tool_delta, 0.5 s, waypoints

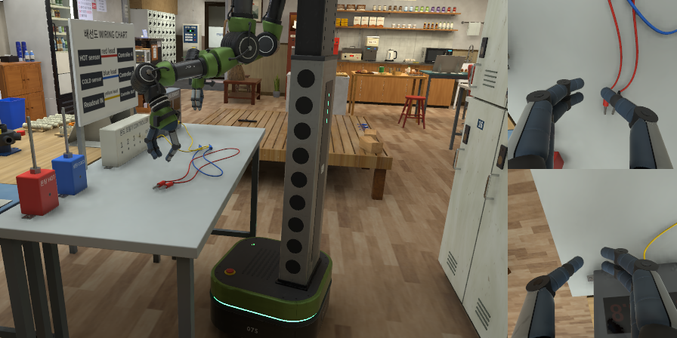R -257 329 1983, 0 100 0, -18 0 -98, 25, tips 0 -22 146, 12 20 147, -12 20 147. L -270 356 1218, -8 99 10, 90 12 -42, 24, tips 0 21 146, 12 -20 147, -12 -20 146. Base. Camera 437, 1 31 95, 100 -3 0

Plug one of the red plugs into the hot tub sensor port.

R500500500500500500499t500500500i500500500m500500500 L452525498487492492501t500500500i500500500m500500500 B500500500
